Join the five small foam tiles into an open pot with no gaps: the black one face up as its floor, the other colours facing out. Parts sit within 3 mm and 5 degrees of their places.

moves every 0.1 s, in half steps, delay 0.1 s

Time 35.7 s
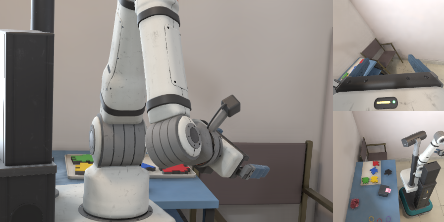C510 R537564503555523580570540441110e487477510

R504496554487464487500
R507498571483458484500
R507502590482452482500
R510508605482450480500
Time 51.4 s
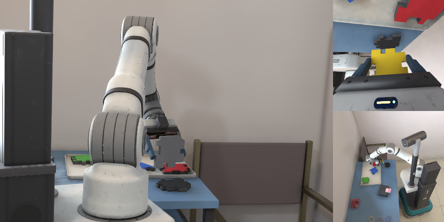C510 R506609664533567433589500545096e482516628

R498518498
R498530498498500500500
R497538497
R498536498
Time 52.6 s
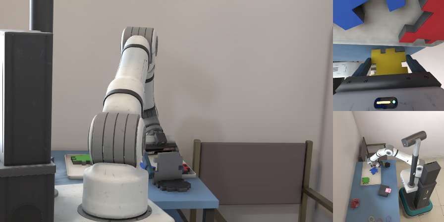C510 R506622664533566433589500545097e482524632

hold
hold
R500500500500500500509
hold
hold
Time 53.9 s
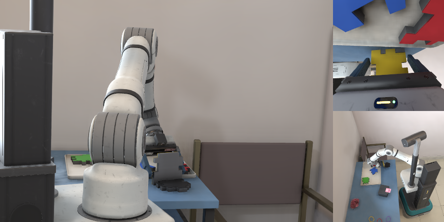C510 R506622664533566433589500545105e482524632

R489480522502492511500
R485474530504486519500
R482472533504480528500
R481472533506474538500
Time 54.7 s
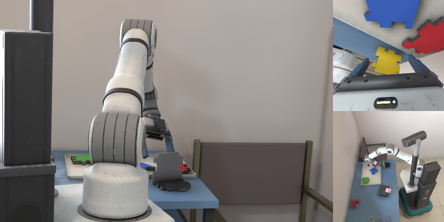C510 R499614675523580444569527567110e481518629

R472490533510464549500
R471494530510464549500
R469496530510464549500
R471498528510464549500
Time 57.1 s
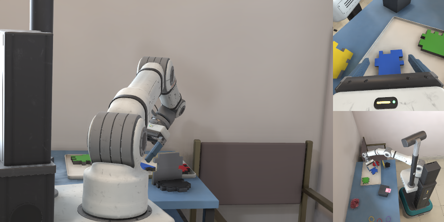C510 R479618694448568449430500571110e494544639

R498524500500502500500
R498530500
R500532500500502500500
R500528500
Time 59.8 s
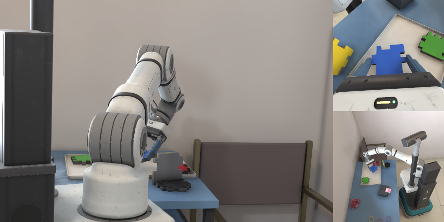C510 R480613693452576455425492566096e493532635

R534394456543474491500
R541406444545472491500
R545422434547470492500
R551442427547470492500
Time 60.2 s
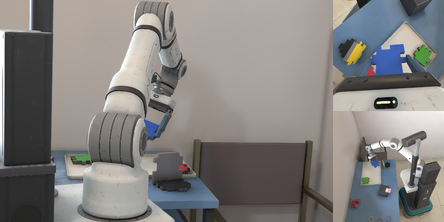C510 R488590682464590476413477544096e491497610

R556458422547470490500
R556476420549470490500
R555490420547470492500
R552506423545472491500
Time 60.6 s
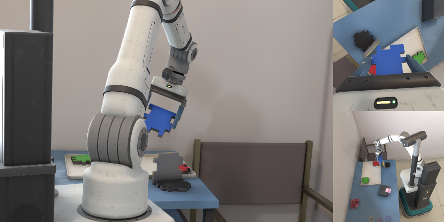C510 R498583669471596499406471519096e491484591

R548518431543474491500
R542524438539476490500
R536528447535478491500
R530532457532480493500
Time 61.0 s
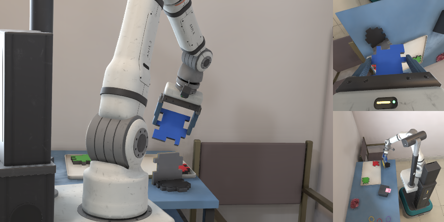C510 R509587653474593527404476490096e491476571

R524534464530482494500
R521536470528482494500
R518538475526484493500
R513538480524484493500
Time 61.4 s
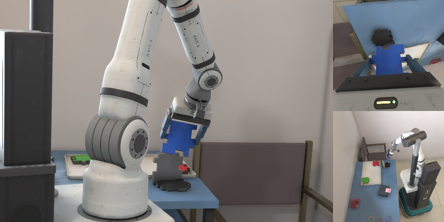C510 R514594646473586543405483473096e494476569

R509538486522486495500
R506540491522486495500
R505538495524486495500
R505534497522488495500
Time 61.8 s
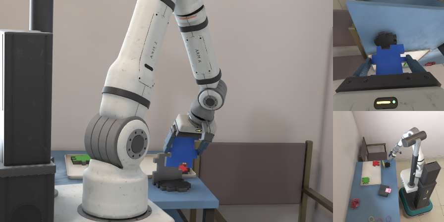C510 R516602643471579554408492462096e501479573

R504526499517490496500
R502520498511494496500
R502512500507496497500
hold
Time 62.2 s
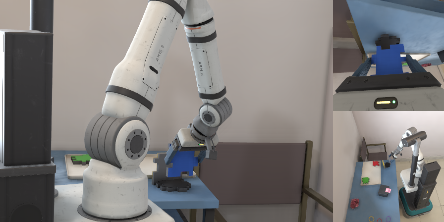C510 R517607643470574560410499456096e507481577

hold
R500500500
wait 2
R498506500
R498514500502500498500
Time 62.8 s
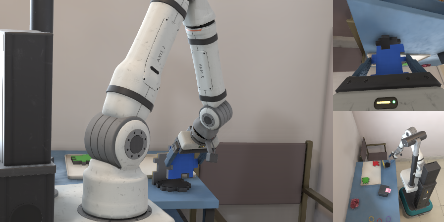C510 R517608643469573561411500455096e507482577

R498524502
R498530502
R496528501
R498524500
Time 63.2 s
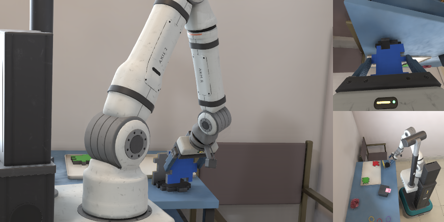C510 R516613643470573561411501455096e511485581

R498518500
R500518500
R500516500
R500514500
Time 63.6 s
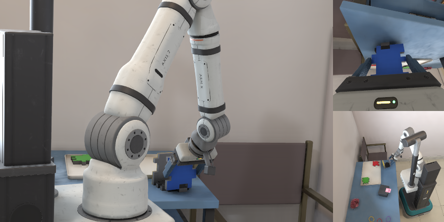C510 R516617643470573561411501455096e513487584

R500510498
R500506500
R500502500
hold
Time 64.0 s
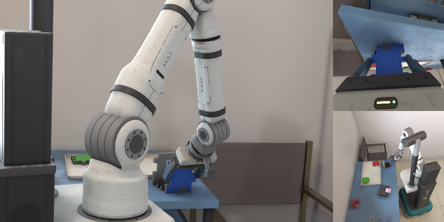C510 R516619643470573561411501455096e514488585

hold
R500500500500500500509
hold
hold
hold
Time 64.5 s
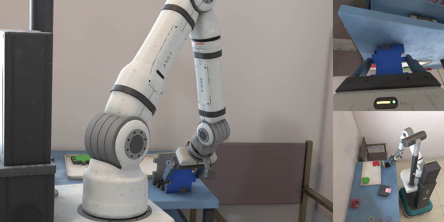C510 R516619643470573561411501455105e514488585

hold
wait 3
R501494496500500500505
R504488491
R508474483498502502500
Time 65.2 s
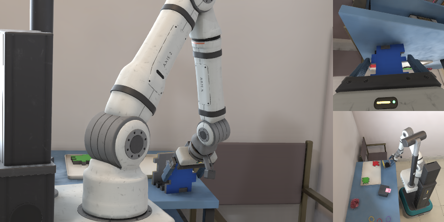C510 R517618643470573561411501455110e514487584

R509464479495506503500
R507450479489510506500
R504442480484512507500
R501440488482516508500
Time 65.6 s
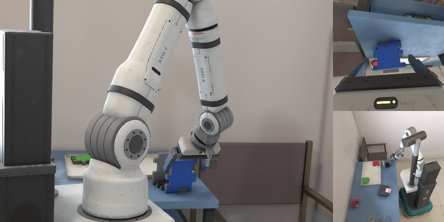C510 R518608639471576558408494461110e506481575

R495444493479518510500
R491448502477520511500
R488452508477522511500
R482458515477522509500
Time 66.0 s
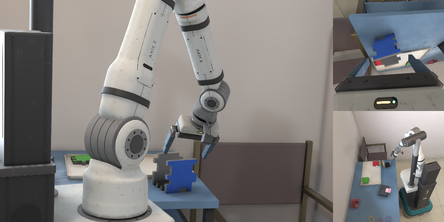C510 R517597638473582550404483476110e496475566

R475464519477522511500
R470468526477522511500
R464474531475524513500
R456480540475524513500
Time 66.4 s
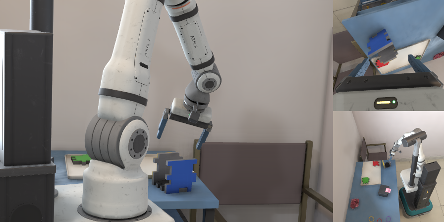C510 R511591642474588541404475492110e491474564

R451486547475526513500
R442492557472528514500
R434496565470530516500
R426504576467530517500
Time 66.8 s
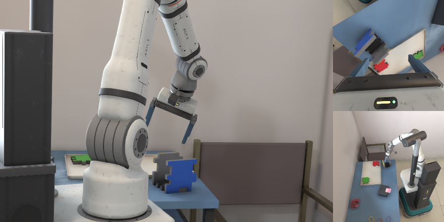C510 R500589652472592528407467516110e488475569

R420512583466532517500
R415520590466534517500
R412526593466534517500
R410532593466534517500
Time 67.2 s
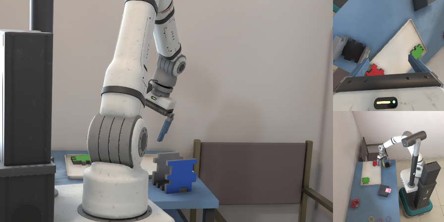C510 R481592671466593509419466548110e486484592

R410538593465534519500
R411542595467534519500
R414544594467534519500
R415546590465536519500
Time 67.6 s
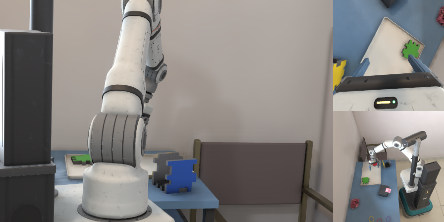C510 R465599688457590497435472570110e483495609

R418548586463536519500
R425550582465536519500
R432550575465536519500
R443548563469532518500
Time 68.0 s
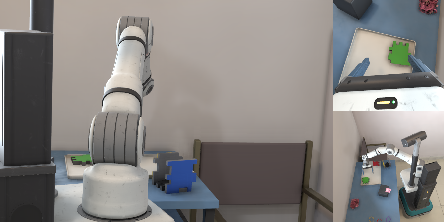C510 R446610706443581485460490591110e478523632

R454542551476526515500
R468532534485516511500
R482520518492510507500
R492510508
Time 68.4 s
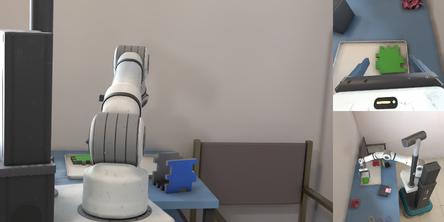C510 R439617714436575482472499596110e477537638

hold
R500500500500500500500
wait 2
R496506499
R493514496
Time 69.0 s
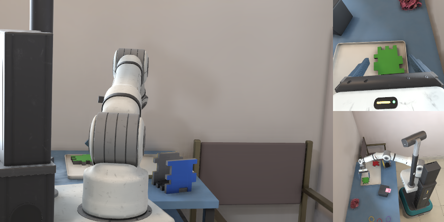C510 R438618714436574482473500596110e476539639

R489524494
R487526493500498500500
R492524492
R497516493
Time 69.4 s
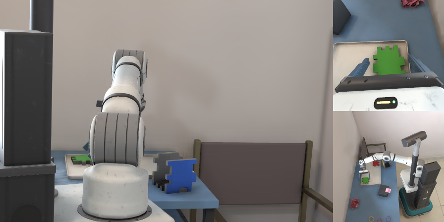C510 R436622713436574482473500596110e475540639

R502508490
R503502488
R503500488
R502498490
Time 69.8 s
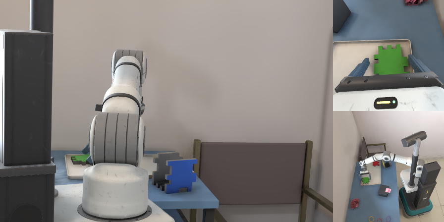C510 R436624711436574481472500596110e475540639

R501500494
hold
hold
hold
